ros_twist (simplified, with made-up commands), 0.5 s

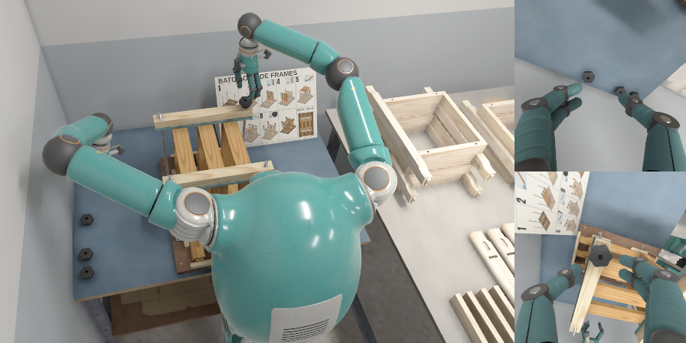R 520 -15 421, 0 1 -100, -94 -35 0, 53, tips 0 -36 146, 12 35 147, -12 35 147. L 402 493 194, -16 20 -97, -90 -43 6, 52, tips 0 35 145, 12 -34 146, -12 -34 147. Base. Camera -586 288 1360, 62 -21 -76, -24 -97 7

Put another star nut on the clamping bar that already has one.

right_twist: {linear: {x: 0.000, y: 0.000, z: 0.000}, angular: {x: 0.00, y: 0.00, z: 0.00}}
right_gripper: {position: 0.054}
right_thumb: {thumb_x: 0.000, thumb_y: 0.000, thumb_z: 0.000}
right_index: {index_x: 0.000, index_y: 0.000, index_z: 0.000}
right_middle: {middle_x: 0.000, middle_y: 0.000, middle_z: 0.000}
left_twist: {linear: {x: 0.001, y: 0.127, z: -0.168}, angular: {x: 0.15, y: -0.05, z: 0.09}}
left_gripper: {position: 0.053}
left_thumb: {thumb_x: 0.000, thumb_y: 0.000, thumb_z: 0.000}
left_index: {index_x: 0.000, index_y: 0.000, index_z: 0.000}
left_middle: {middle_x: 0.000, middle_y: 0.000, middle_z: 0.000}
cmd_vel: {linear: {x: 0.000, y: 0.000}, angular: {z: 0.000}}
